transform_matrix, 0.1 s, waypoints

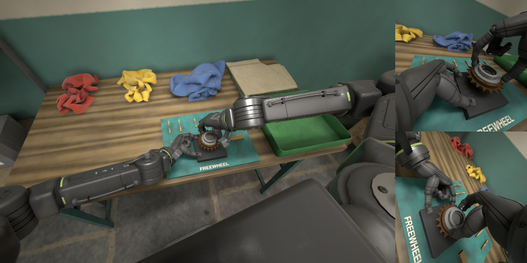R 400 -194 90, 0 0 -100, 92 40 0, 53, tips 12 6 104, 20 72 105, 5 72 105, -8 33 56, -18 33 50. L 411 -148 39, -16 -81 -57, -98 19 0, 40, tips 15 -3 104, 14 -74 105, 5 -37 61, -8 -34 54, -18 -33 49. Base. Head -23 54. Camera 119 -29 568, 54 -23 -81, -39 -92 0
right matrix: -0.397 0.918 -0.002 0.400 0.918 0.397 -0.002 -0.194 -0.001 -0.002 -1.000 0.090; gripper: 0.053; thumb: 0.012 0.006 0.104; index: 0.020 0.072 0.105; middle: 0.005 0.072 0.105; ring: -0.008 0.033 0.056; little: -0.018 0.033 0.050
left matrix: -0.113 -0.981 -0.157 0.411 -0.559 0.194 -0.807 -0.148 0.822 -0.003 -0.570 0.039; gripper: 0.040; thumb: 0.015 -0.003 0.104; index: 0.014 -0.074 0.105; middle: 0.005 -0.037 0.061; ring: -0.008 -0.034 0.054; little: -0.018 -0.033 0.049
base: 0.000 0.000 0.000
head: -0.399 0.949

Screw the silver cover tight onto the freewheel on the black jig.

right matrix: -0.718 0.696 -0.003 0.400 0.696 0.718 -0.006 -0.194 -0.002 -0.006 -1.000 0.092; gripper: 0.054; thumb: 0.012 0.005 0.105; little: -0.017 0.033 0.049
left matrix: -0.111 -0.980 -0.165 0.411 -0.561 0.199 -0.804 -0.147 0.820 0.003 -0.572 0.037; gripper: 0.038; thumb: 0.012 -0.004 0.104; index: 0.013 -0.075 0.105; little: -0.018 -0.034 0.048
head: -0.395 0.948
